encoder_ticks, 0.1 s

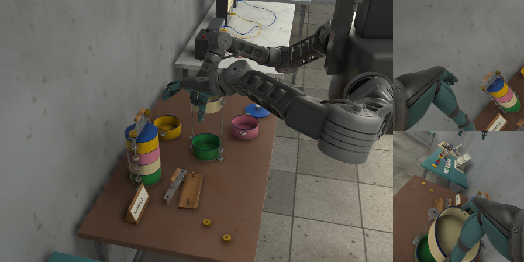R joints 26 43 -18 111 70 -83 -25, 505 -218 287, 1 1 -100, 51 86 1, 96, tips 16 -23 118, 21 110 121, 4 110 124, -12 107 122. L joints 131 60 -123 127 -128 43 -117, 550 158 475, 41 -8 -91, -82 40 -41, 96, tips 15 12 123, 21 -106 124, 4 -106 125, -13 -107 122. Torso joints 409. Base. Camera 430 1193 1125, 7 -81 -58, -100 -8 -1
2348,2534,1844,3315,2846,1100,1765,96,16,-23,118,21,110,121,4,110,124,-12,107,122,3539,2730,653,3494,590,2535,712,96,15,12,123,21,-106,124,4,-106,125,-13,-107,122,409,0,0,2048

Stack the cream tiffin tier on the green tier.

2348,2533,1839,3317,2839,1101,1766,96,11,2,124,19,86,126,5,90,126,-11,97,124,3539,2730,653,3493,590,2535,712,96,15,12,123,21,-106,124,4,-106,125,-13,-107,122,409,0,0,2048
